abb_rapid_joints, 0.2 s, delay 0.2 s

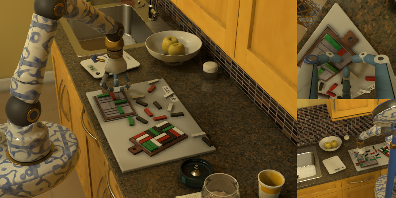R joints -29 20 1 109 0 51 14, 426 212 44, -1 0 -100, 96 29 -1, 28, tips 0 -22 133, 19 11 132, -19 11 133. Torso joints 525. Base. Camera 12 -1372 1056, 27 79 -54, 94 -33 -1
MoveAbsJ [-29.2,20.4,1.1,109.1,-0.5,50.8,13.8], vmax, fine, tool0;
g_MoveTo 28.1;
Set_thumb [0.0,-22.2,132.6];
Set_index [18.8,11.1,132.4];
Set_middle [-19.1,11.1,132.6];
Set_torso [524.8];
Set_base [0.0,0.0,0.0];

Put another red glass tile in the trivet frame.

MoveAbsJ [-24.2,29.6,1.2,94.2,-0.9,56.3,-6.0], vmax, fine, tool0;
g_MoveTo 27.9;
Set_thumb [0.0,-22.0,132.8];
Set_index [18.9,11.3,132.3];
Set_middle [-19.1,11.2,132.5];
Set_base [0.1,-0.2,0.0];
